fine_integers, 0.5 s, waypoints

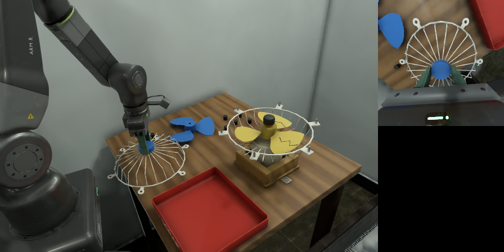R 342 139 95, 0 0 -100, -32 -95 0, 48. Camera 308 -524 571, 22 81 -55, 94 -33 -11
34193,13932,9469,30981,-5021,40,4810

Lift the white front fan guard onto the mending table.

34178,13934,6939,30996,-5044,41,3815
